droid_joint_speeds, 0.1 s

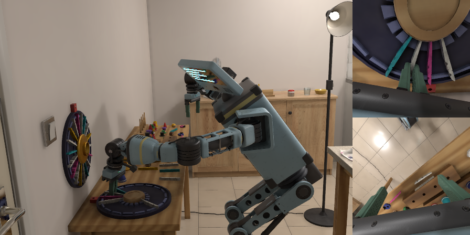R joints 145 69 -73 132 -59 110 -81, 340 -296 214, -1 0 -100, 48 88 0, 110. L joints 121 41 -84 59 86 -81 -4, 693 375 23, 16 -6 -98, 36 93 0, 6. Torso joints 268. Base. Camera 317 1809 678, 6 -97 -23, -100 -5 -5

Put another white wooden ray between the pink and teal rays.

[0.00, 0.00, 0.00, 0.00, 0.00, 0.00, 0.00, 0.00, 0.00, -0.01, 0.00, -0.02, 0.00, -0.01, -0.01, 0.81, 0.000, 0.000, 0.000, 0.00]
